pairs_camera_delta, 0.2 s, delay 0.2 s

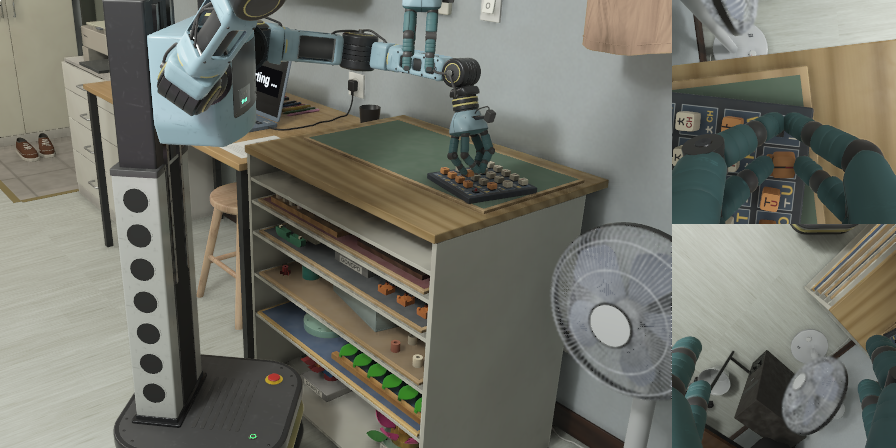R 145 -292 1315, -1 92 39, 13 -38 91, 112, tips 19 -66 131, 19 66 131, -19 66 131, -19 -66 131. L 318 -128 1741, 15 98 9, -87 17 -46, 0, tips 19 6 130, 19 -7 130, -19 -15 131, -19 15 131. Base. Camera 636, 1 -92 -39

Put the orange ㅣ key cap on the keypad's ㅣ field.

R: position x=+0 y=+0 z=+0 rotation rx=+0.1 ry=+0.0 rz=+0.1 | L: position x=+15 y=+23 z=-10 rotation rx=-0.1 ry=+5.8 rz=+1.8 thumb thumb_x=+0 thumb_y=-2 thumb_z=-1 index index_x=+0 index_y=+3 index_z=-2 middle middle_x=+0 middle_y=+4 middle_z=-1 ring ring_x=+0 ring_y=-4 ring_z=-1 | base forward=+0 left=+0 turn_left=+0.0
